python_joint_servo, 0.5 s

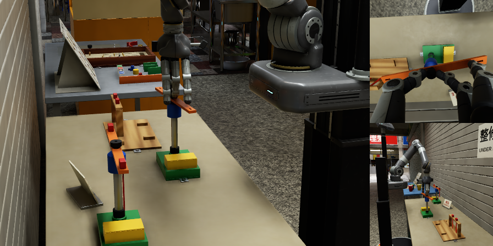R joints -24 39 -78 134 37 59 173, 331 -251 244, 0 0 -100, 16 99 0, 19, tips 0 -23 175, 30 95 176, 0 20 177, -30 95 176. Torso joints 831. Base. Camera 785 1474 714, -26 -92 -31, -96 27 -1
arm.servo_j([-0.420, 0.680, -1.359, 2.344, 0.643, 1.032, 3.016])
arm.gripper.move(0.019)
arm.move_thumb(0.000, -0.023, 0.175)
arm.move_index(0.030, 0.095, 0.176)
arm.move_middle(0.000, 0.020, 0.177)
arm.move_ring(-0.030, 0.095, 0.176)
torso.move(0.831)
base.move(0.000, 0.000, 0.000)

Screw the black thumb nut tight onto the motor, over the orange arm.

arm.servo_j([-0.421, 0.661, -1.359, 2.351, 0.641, 1.014, 2.780])
arm.gripper.move(0.027)
arm.move_thumb(0.000, -0.027, 0.175)
arm.move_index(0.030, 0.095, 0.177)
arm.move_middle(0.000, 0.025, 0.177)
